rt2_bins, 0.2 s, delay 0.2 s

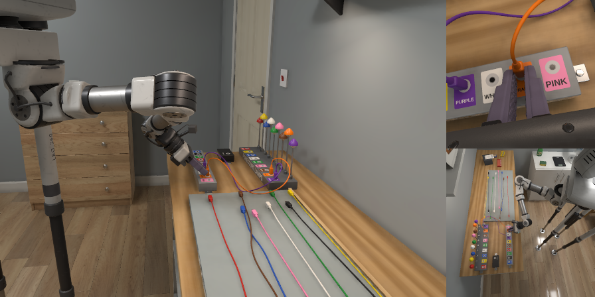R 576 321 51, 67 26 -70, 36 -93 0, 11. Base. Camera 837 -734 442, -18 95 -28, 98 19 3

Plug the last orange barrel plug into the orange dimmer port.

0 128 128 132 129 126 128 255 128 128 128
